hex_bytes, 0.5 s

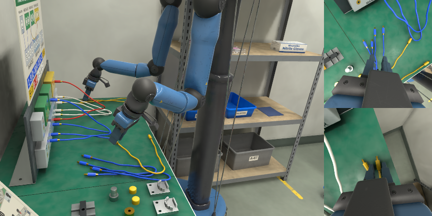R -408 591 1463, -37 93 -3, -9 0 100, 24. L -126 468 809, -41 89 20, 44 0 90, 24. Base. Camera 613, 3 39 92, 100 -7 0

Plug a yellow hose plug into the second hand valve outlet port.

7FA7FD82A800800800FFF800800800800800800BE7800800800
